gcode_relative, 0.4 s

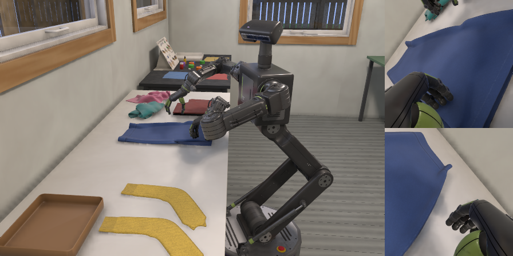R 401 -342 871, 1 -6 -100, 100 -4 1, 60, tips 15 9 124, 20 84 125, 4 84 125, -12 85 122, -27 87 109. L 307 -57 829, 4 3 -100, -67 74 0, 45, tips 15 -17 124, 21 -77 125, 4 -77 125, -13 -77 122, -28 -80 109. Base. Camera 641 1518 1534, -16 -91 -38, -98 18 0

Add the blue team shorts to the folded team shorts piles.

T2 G91 G1 X-0.1 Y0.6 Z18.7 A0.0 B0.0 C0.0 S45.3
